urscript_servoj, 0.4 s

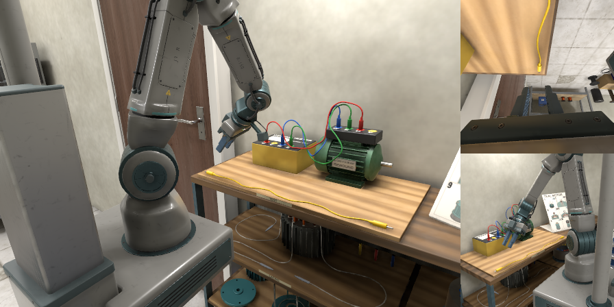R joints 37 13 30 133 48 49 44, 416 89 127, 7 64 -76, -100 0 -8, 28. Torso joints 522. Camera -292 -500 406, 74 59 -31, 61 -79 -6
servoj([0.6452, 0.2200, 0.5295, 2.3214, 0.8420, 0.8493, 0.7766])
rq_move(190)
set_torso([0.522])

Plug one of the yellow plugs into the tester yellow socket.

servoj([0.6068, 0.4011, 0.5552, 2.3800, 1.0221, 0.6906, 0.6733])
